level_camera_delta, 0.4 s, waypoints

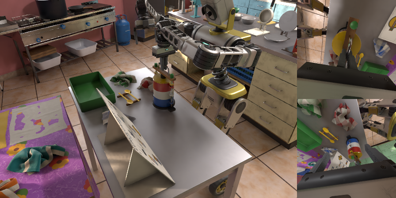R -26 449 1294, 9 91 -41, 98 0 22, 110. L 62 511 1057, 0 100 0, -87 0 -50, 7. Base. Camera 757, -2 56 83, 100 4 0

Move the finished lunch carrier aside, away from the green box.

R501500500500500500500 L533493365500446500493
